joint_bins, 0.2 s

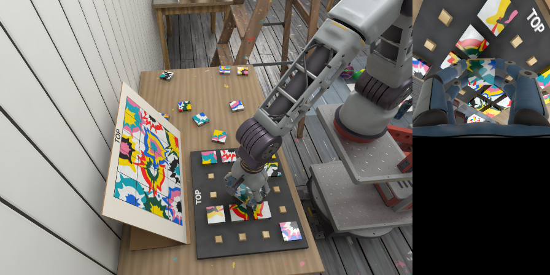R joints -27 31 110 -1 39 73, 758 232 72, 1 0 -100, 70 -72 1, 45, tips 18 -31 146, 18 31 146, -18 30 146, -18 -31 146. Torso joints 386. Camera 896 555 746, -5 -62 -78, -100 9 -1

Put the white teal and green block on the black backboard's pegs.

115 140 106 130 139 72 61 128 128 128 128 128 128 128 128 128 128 128 128 128
